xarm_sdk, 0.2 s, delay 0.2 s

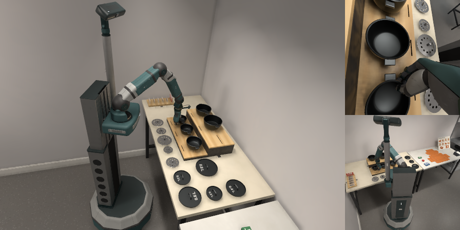R 436 361 56, 18 52 -83, -32 -77 -55, 2, tips 14 38 124, 24 55 125, 6 55 125. Base. Camera 463 -1120 1151, -5 82 -57, 99 11 7
arm.set_servo_cartesian([436.3, 361.3, 56.0, -146.3, 1.5, -21.7])
arm.set_gripper_position(15)
arm.move_thumb(14.1, 38.4, 123.8)
arm.move_index(23.9, 55.2, 125.0)
arm.move_middle(5.8, 55.0, 125.1)
base.move(0.0, 0.0, 0.0)

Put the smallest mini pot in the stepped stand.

arm.set_servo_cartesian([435.6, 360.8, 54.5, -146.0, 1.5, -21.7])
arm.set_gripper_position(0)
arm.move_thumb(14.9, 45.0, 121.3)
arm.move_index(22.8, 50.3, 123.4)
arm.move_middle(5.5, 48.7, 122.1)
